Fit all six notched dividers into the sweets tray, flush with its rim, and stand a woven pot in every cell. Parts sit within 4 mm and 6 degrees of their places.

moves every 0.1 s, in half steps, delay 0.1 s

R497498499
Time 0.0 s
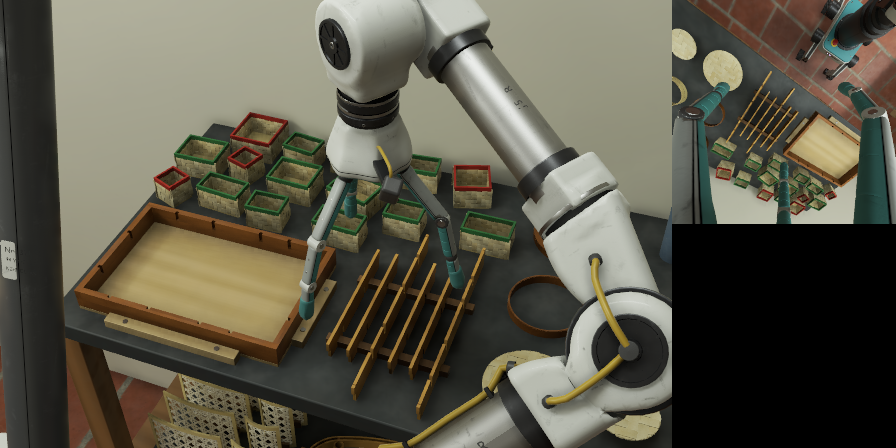C541 R501674431500600500404500529175t500404700i583548700m417548700e551643371

R497500499t500506500i495497500m505497500
R498502501t500512500i490494500m510494500
R498508507t500511500i490494500m510494500
R500514513500502500500t500511500i491495500m509495500
R502522518t500511500i490495500m510495500
R503528525t500511500i491495500m509495500
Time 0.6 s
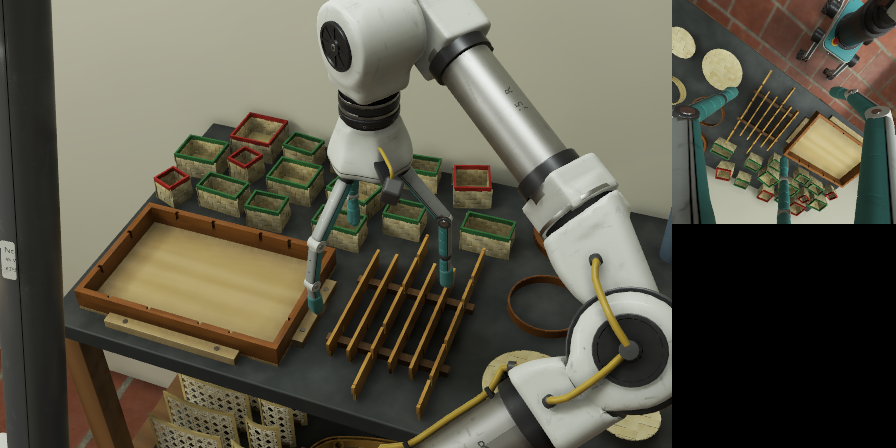C541 R501677433500600500404500530142t500423700i567539700m433539700e552644372

R505536530500504500500t500511500i491495500m509495500
R504542535t500511500i491494500m509494500
R505548537502504499500t500511500i491494500m509494500
R506552540502504499500t500511500i490494500m510494500
R507554542502504499500t500511500i490495500m510495500
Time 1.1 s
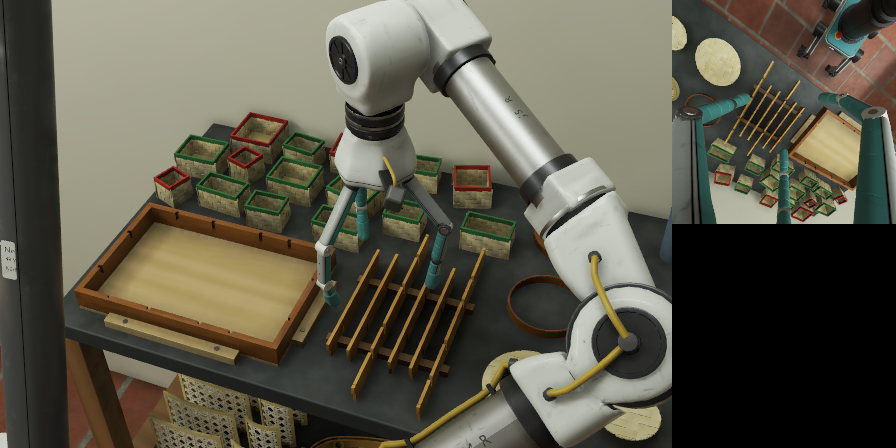C541 R503685440500600500405500532109t500440700i554531700m446531700e553647376

R508556546500504500500t500511500i490495500m510495500
R508558546500504500500t500512500i490494500m510494500e505520519
R510560543500506500500t500512500i490494500m510494500e504518518
R507560542t500512500i490494500m510494500
R507558538502504499500t500512500i489494500m511494500
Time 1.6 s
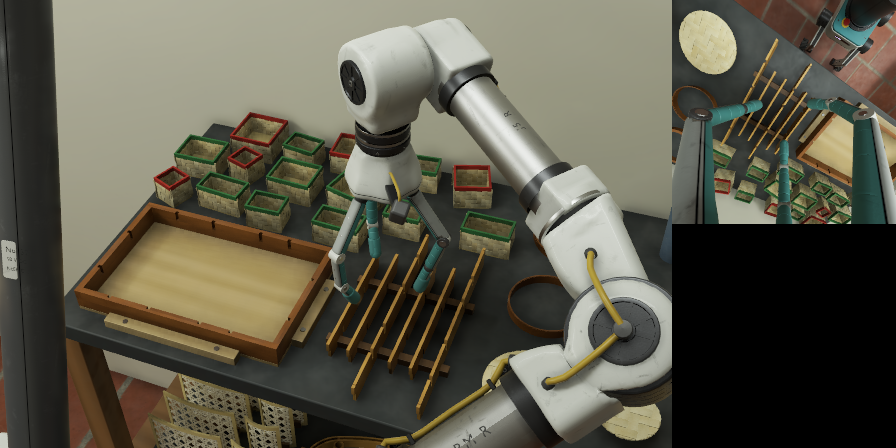C541 R505699450500600499406500535071t500460700i537521700m463521700e554651380

R507554536502504499500t500513500i489494500m511494500
R505550532t500513500i489494500m511494500
R504546528t500513500i489493500m511493500
R502540523500502500500t500507500i489493500m511493500
R502534516t500506500i495497500m505497500
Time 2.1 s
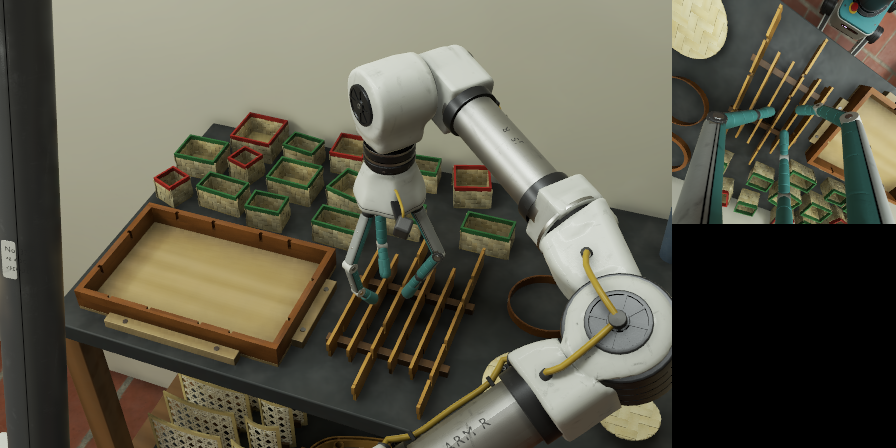C541 R507710457500600500407500537029t500481700i519511700m481511700e554655384

R500528511502502499500t500504500i495497500m505497500
R498520505t500505498i494497498m506497498
R498514501t500510496i487493495m513493495
Rt500499500i499500500m501500500
Rt500496502i504502502m496502502
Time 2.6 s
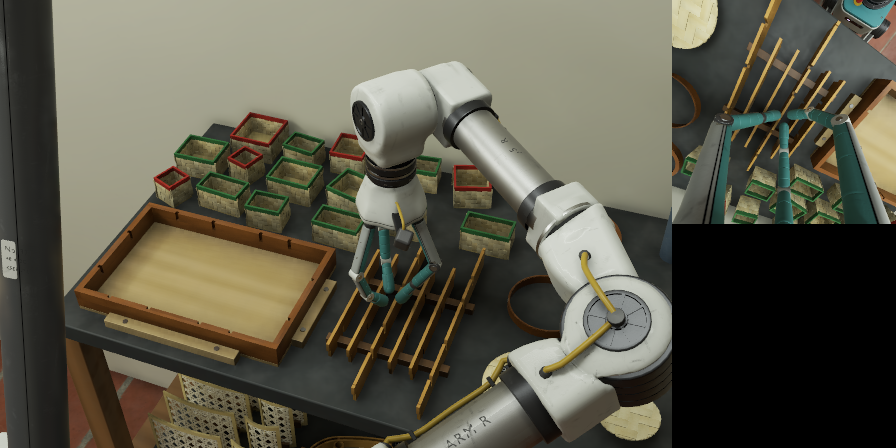C541 R507716460500600500407500538003t500491697i507504697m493504697e555657385

R497498499
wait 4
R495496498
R495494498
hold
R497496497
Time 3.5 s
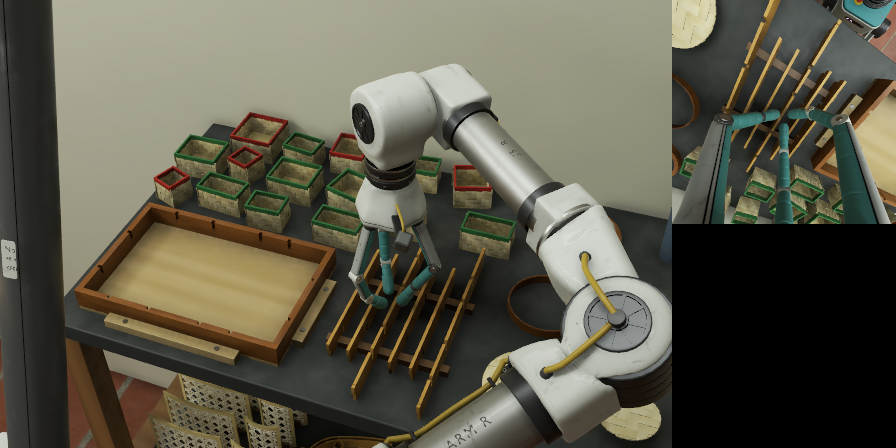C541 R507716460500600500407500538015t500486700i512507699m488507699e555657385

hold
hold
R497508499
R497520499t500503500i498499500m502499500
R497528499t500505500i496498500m504498500
R497524499t500505500i496498500m504498500
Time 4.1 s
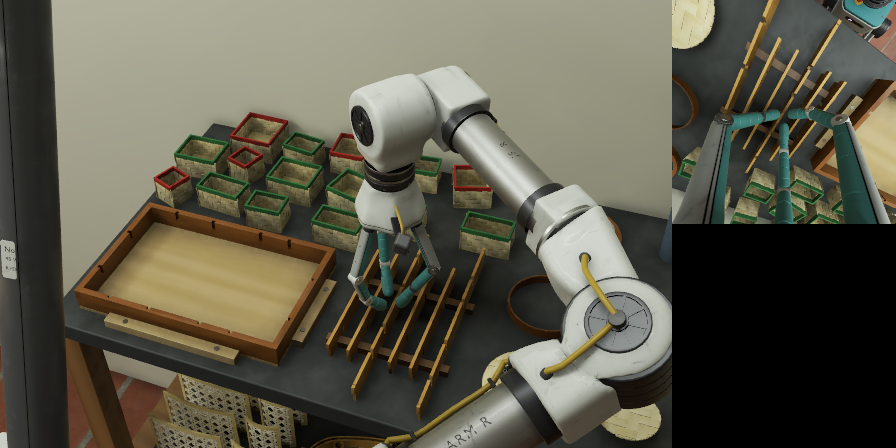C541 R507718459500600500407500538012t500488700i511506699m489506699e555658385

R497514499t500505500i496498500m504498500
Rt500500499i496497500m504497500
Ri496497500m504497500
R497500499i500499500m504497500
Rt500506499i496497498m504497498
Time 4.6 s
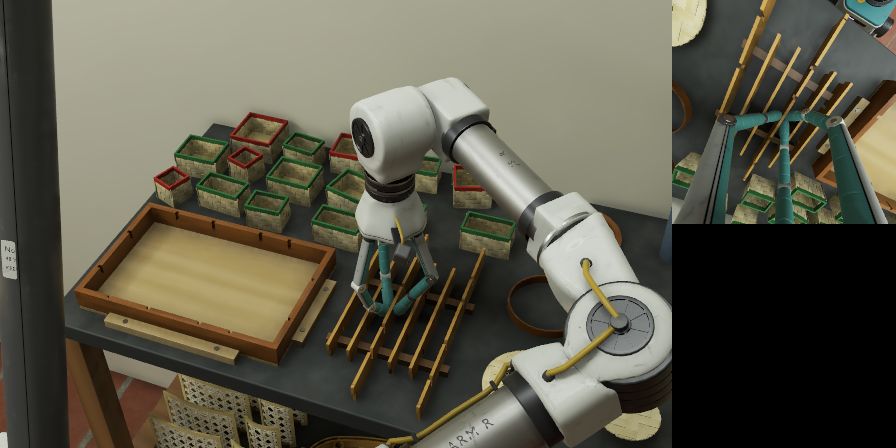C541 R507721459500600500407500538004t500489699i506504700m494504700e556659385

Rt500513496i486492493m512492493
Rt500519493i478487488m521487488
Rt500519492i477486488m523486488
Rm522486488
hold
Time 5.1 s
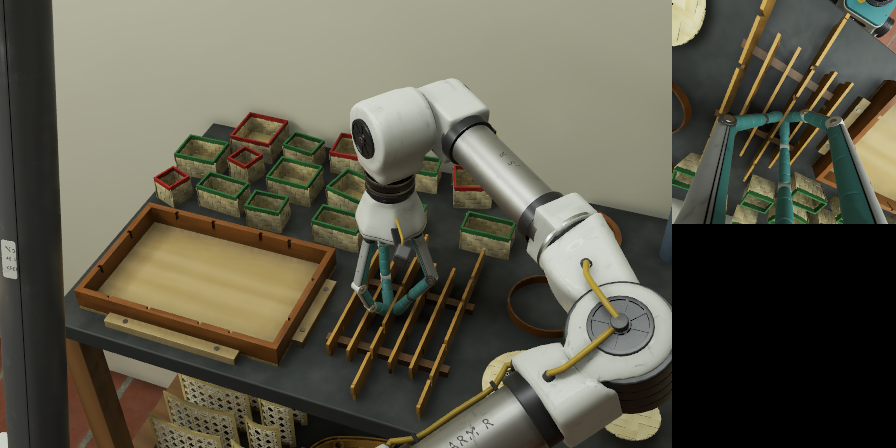C541 R507721459500600500407500538000t500492698i504503698m496503699e556659385

hold
R497484499
R497468499e496490500
R497442499e488478502
R496426500500498500500e486474503
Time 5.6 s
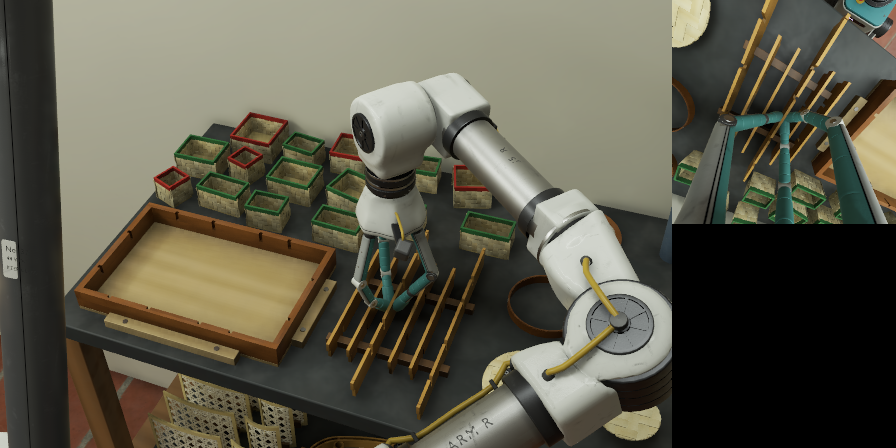C541 R507717459500600500407500538000t500492698i504504698m496503699e555657385

R484426504500490500500e481472511
R467442510500478500500
R441464519500460500500
R417482530500442500500
R400494537500430500500
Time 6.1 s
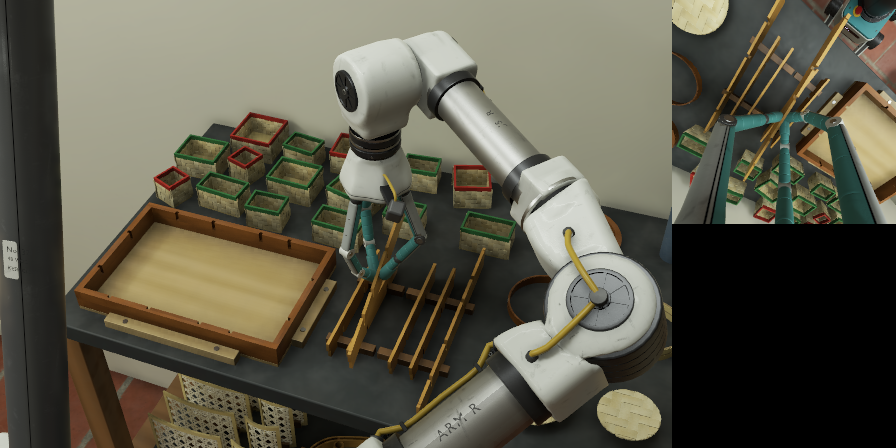C541 R499706463500600500402500518000t500492698i504504698m496503699e549651391

R391498540502422499500
R389498541502420499500e445494578
R389498541503420501500e444496574
R389498541503420501500e436496575
R389498541503420501500
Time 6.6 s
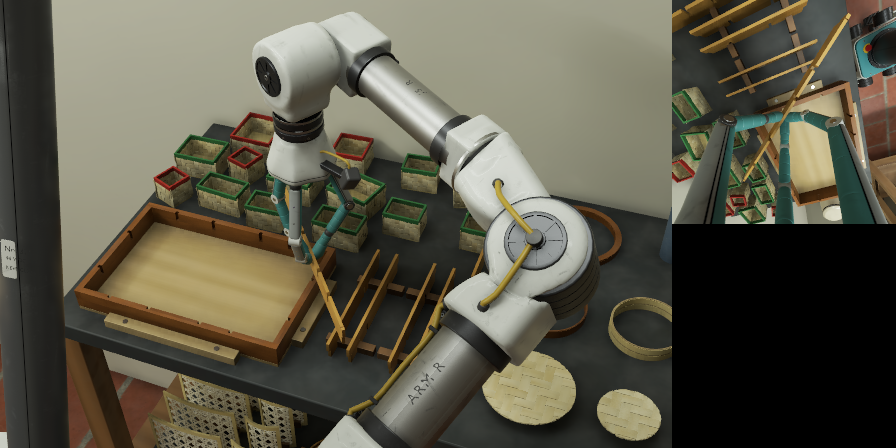C541 R476706472500600501408500460000t500492698i504504698m496503699e537649408

R388498543503418501500
R390498543501420502500
R395508539501422502500
R402518536501430502500
R424522526503444501500
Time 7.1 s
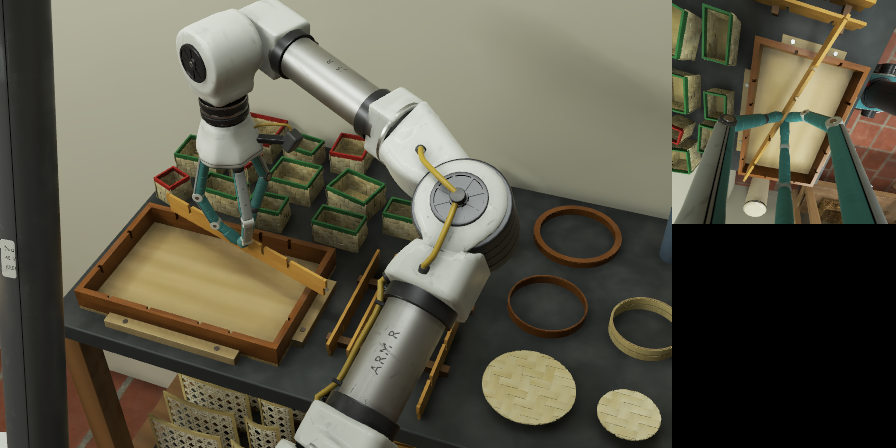C541 R453707481499600500446499416000t500492698i504504698m496503699e520651424

R447516517503462501500
R471508508503480501500
hold
R496500500
hold
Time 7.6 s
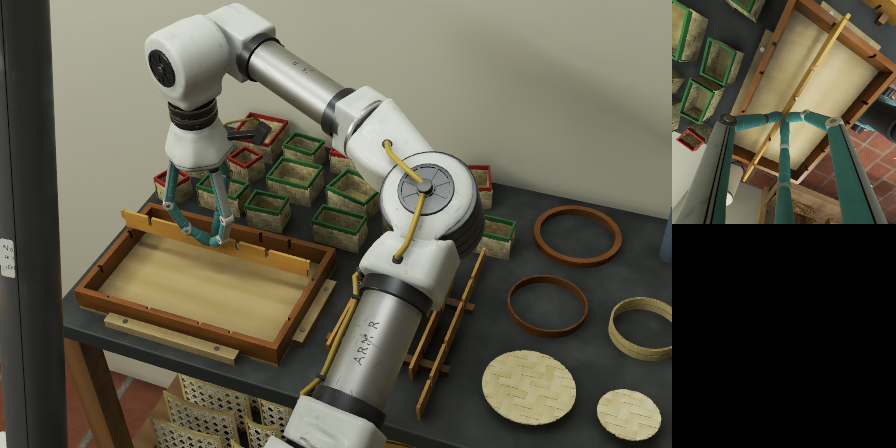C541 R446710484498600501462500408000t500492698i504504698m496503699e516653428

R499498498500500500500
hold
hold
R497502499498498501500
R500506500496498501500
R500510500
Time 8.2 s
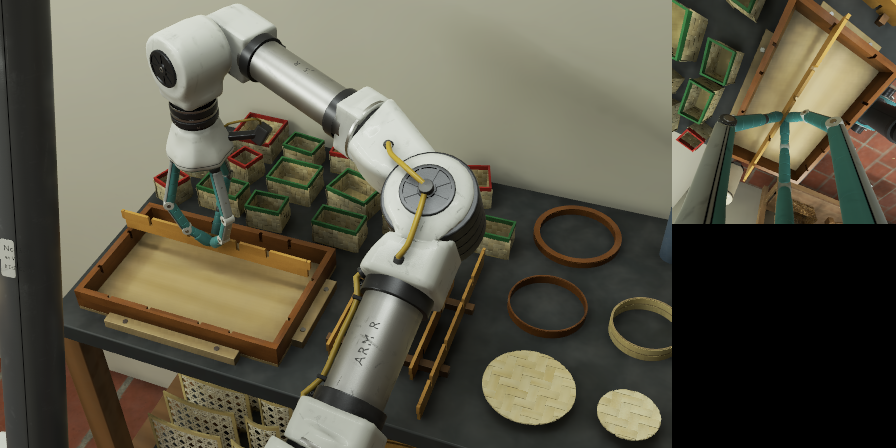C541 R446710484497600500462499407000t500492698i504504698m496503699e516653428

R500510500
R499508498
R499508496
R499508498
R497510499
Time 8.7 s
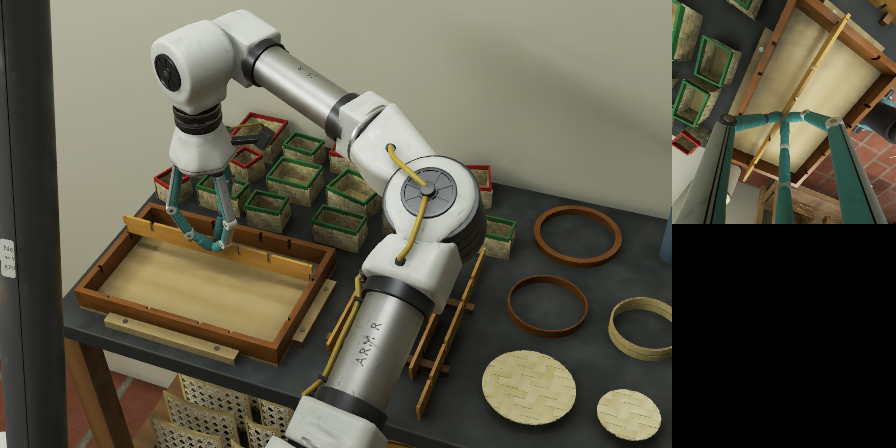C541 R447713484497600499463498407000t500492698i504504698m496503699e517655428

R497508499
hold
R497502499
hold
hold
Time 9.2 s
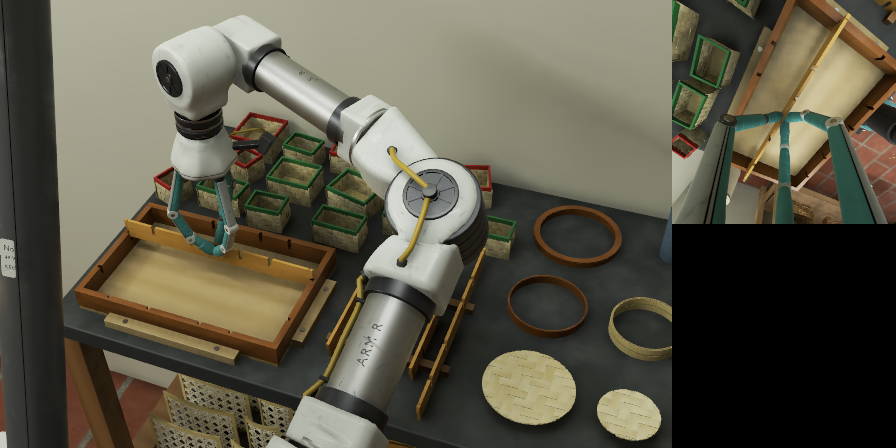C541 R447714484497600499463498407000t500492698i504504698m496503699e517655429

hold
hold
R497504497
R497508497
R497508499
R497504499
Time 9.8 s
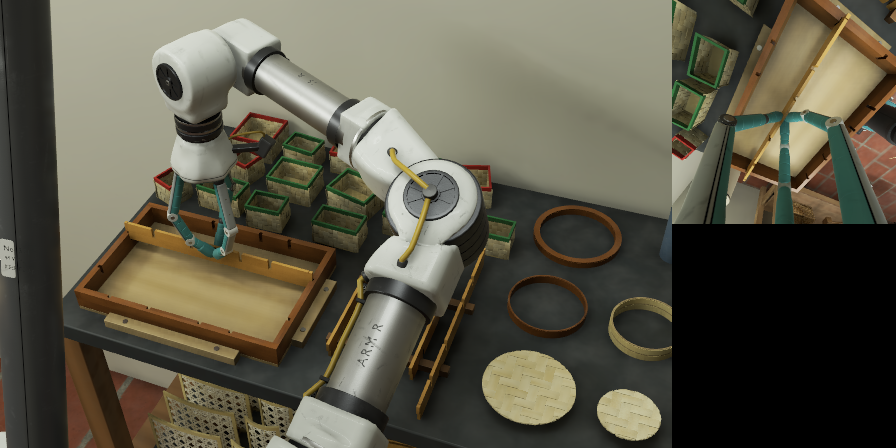C541 R447716484497600499463498407000t500492698i504504698m496503699e517656429

hold
R499500498
hold
hold
hold
hold
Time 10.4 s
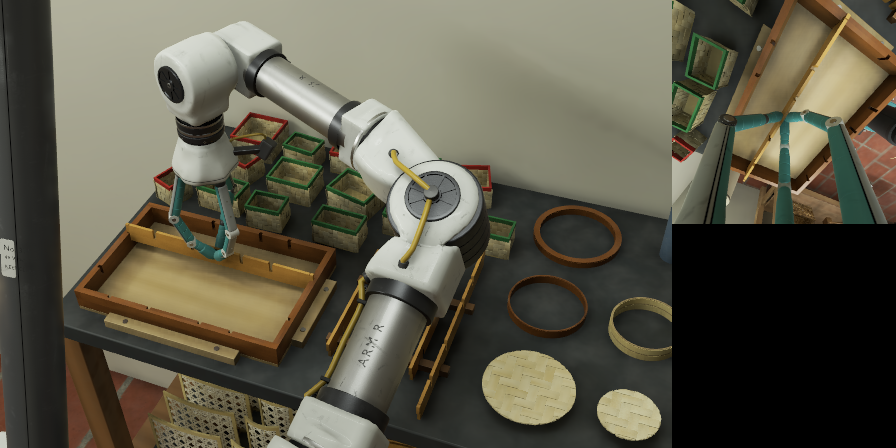C541 R447716484497600499463498407000t500492698i504504698m496503699e518656429

R497500499
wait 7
R497500499
R497502499
R497504497
hold
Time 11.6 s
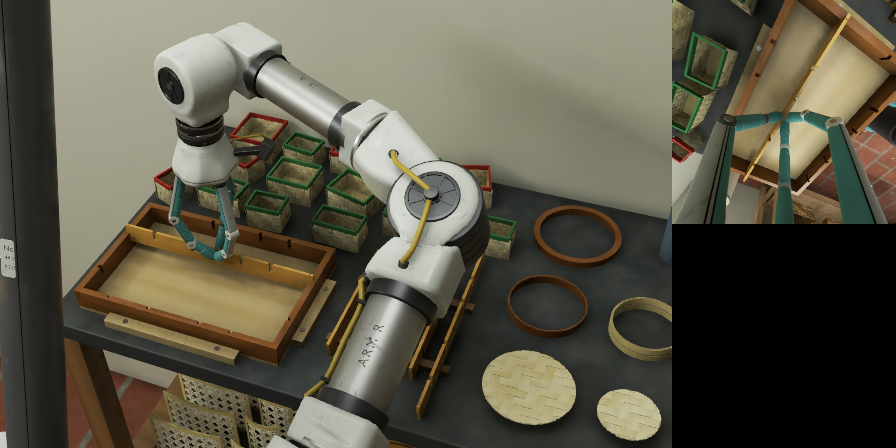C541 R447717484497600499463498407000t500492698i504504698m496503699e518657429

hold
hold
R497496499
R497494499
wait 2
R497500499
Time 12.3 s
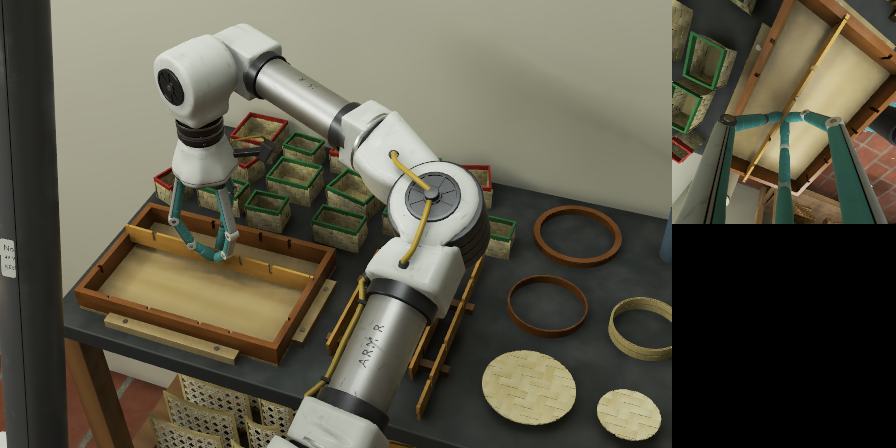C541 R447717484497600499463498407000t500492698i504504698m496503699e518657429

R497502499
R497504499
R499504498
hold
hold
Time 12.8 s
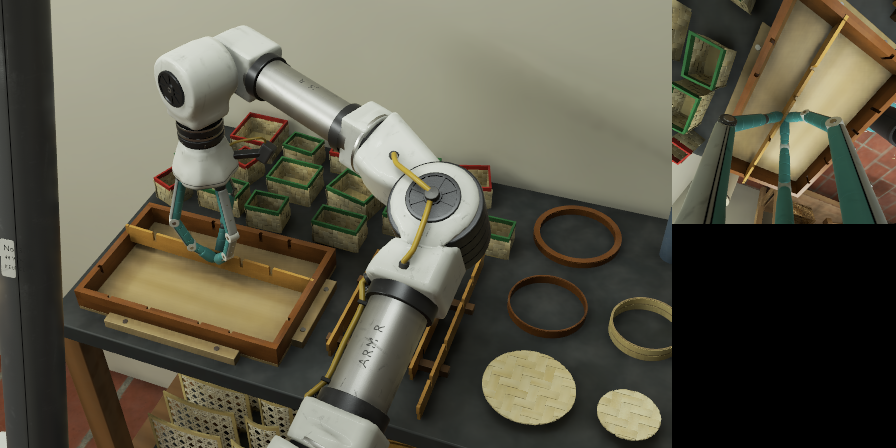C541 R447718484497600499463498407000t500492698i504504698m496503699e518657429

R497500499
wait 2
R497498499
R497494499499502498500
R496492500
R496490500499500496500
R496490500499500496500
R496490500499500496500
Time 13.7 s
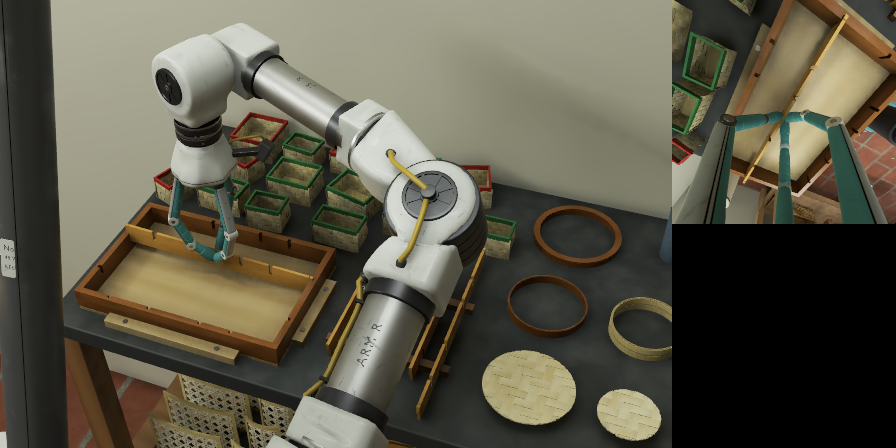C541 R447717484498600498462498407000t500492698i504504698m496504699e516656430

hold
hold
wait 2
R497494497
R497492497
R497488497e497490497
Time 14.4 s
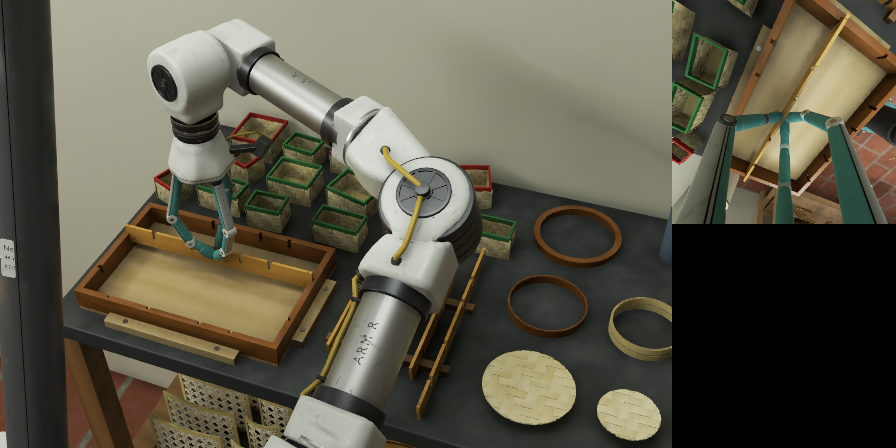C541 R447716484499600498462498408000t500492698i504504698m496503699e515656430

R497488499e497492497
R497490499e497496499
Re499502503
hold
hold
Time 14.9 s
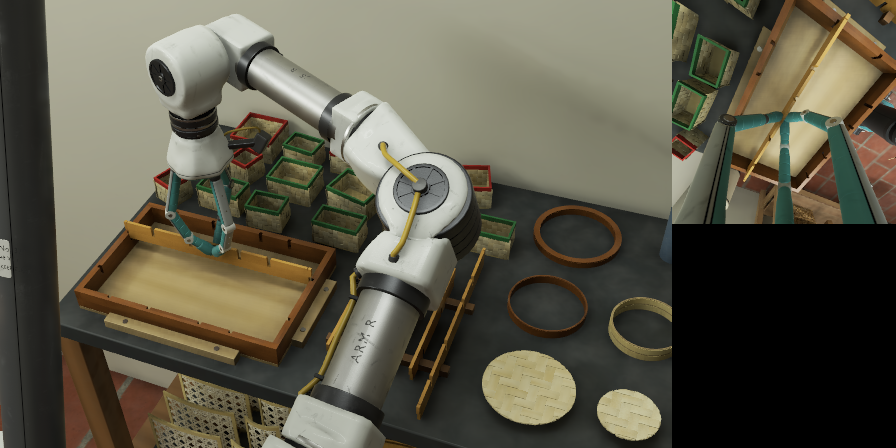C541 R446714484499600498462498408000t500492698i504504698m496504699e515654429

hold
R499494496
R499500498501500502500
hold
hold
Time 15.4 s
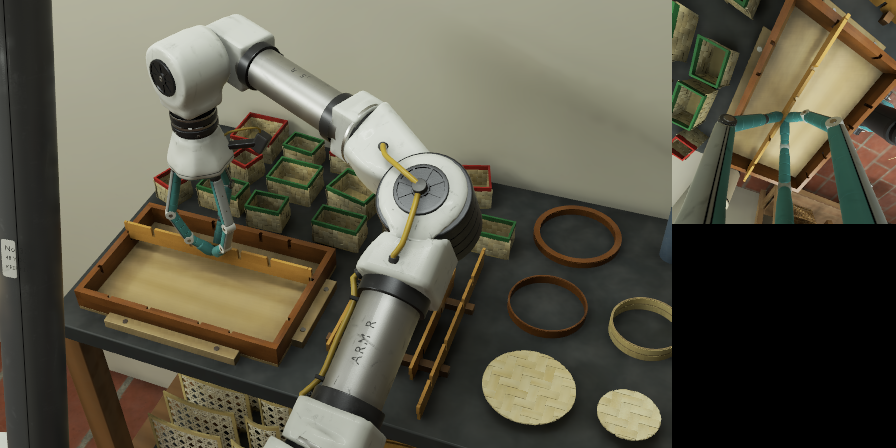C541 R447715484499600498462498408000t500492698i504504698m496504699e516654429

R497496499
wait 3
R497496497
hold
hold
R497498499501500502500
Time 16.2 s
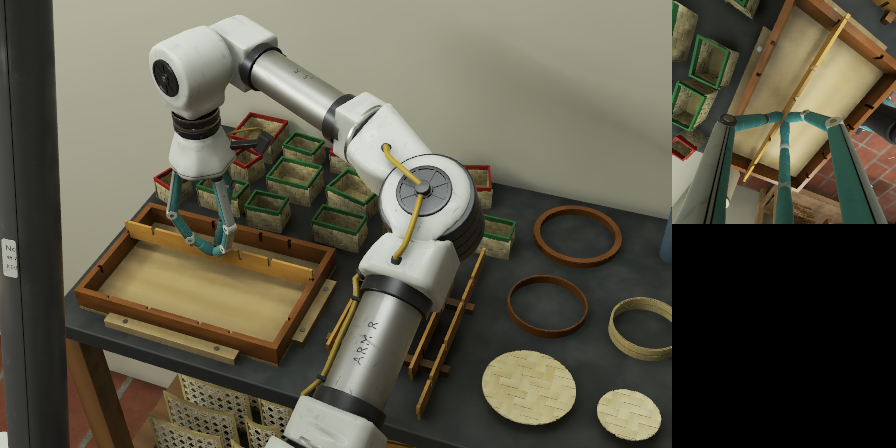C541 R447715484498600498462498408000t500492698i504504698m496504699e516654429

R499498498501500504500
hold
hold
hold
R497500499
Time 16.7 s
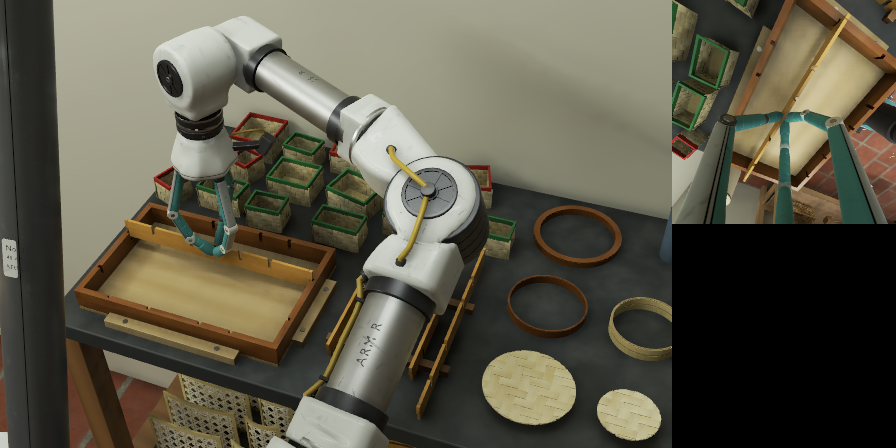C541 R447715484497600499462497408000t500492698i504504698m496504699e517655428

R497502499
R497506499
R497508499
hold
R497504499
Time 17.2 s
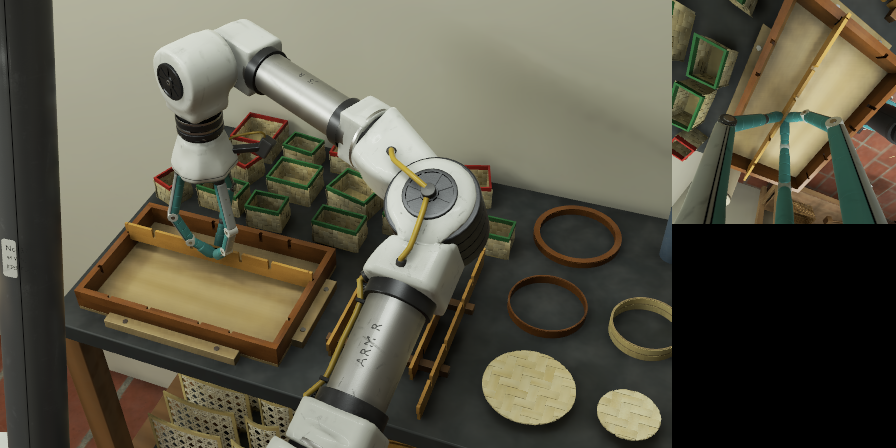C541 R447716484497600498462497408000t500492698i504504698m496504699e517655429

hold
hold
hold
R497496499
R497492499
R497490499
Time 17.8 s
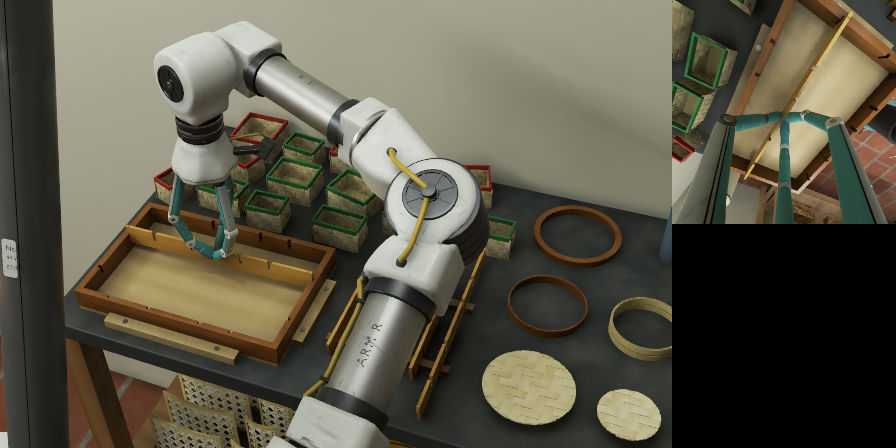C541 R447716484497600498462497408000t500492698i504504698m496504699e517655429

R497488497503500501500
hold
R499494498503500503500
R499496498501500504500
R499496498501498504500
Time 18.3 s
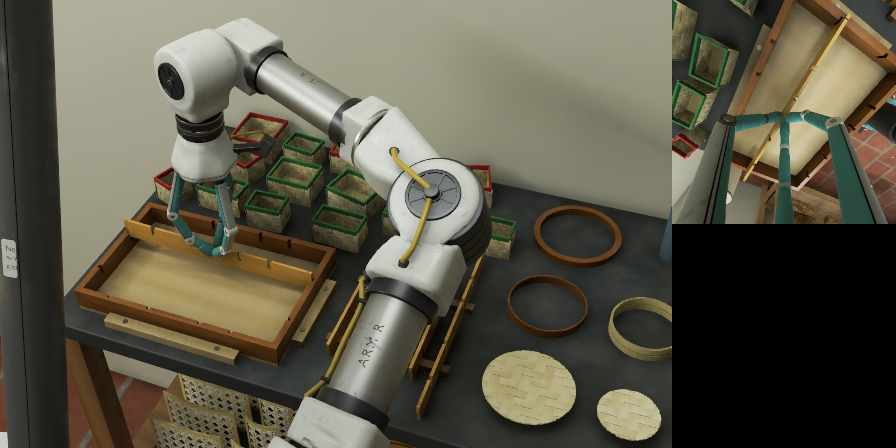C541 R447715484495600500462498408000t500492698i504504698m496504699e518655428

R499496498
hold
hold
R497494499
R497492497
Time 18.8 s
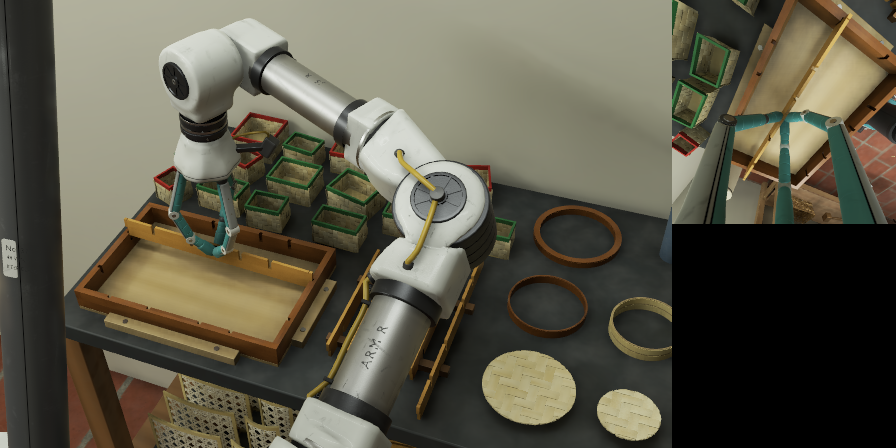C541 R447715484494600500463498407000t500492698i504504698m496504699e519655428

R497492497
R497494499
hold
hold
hold
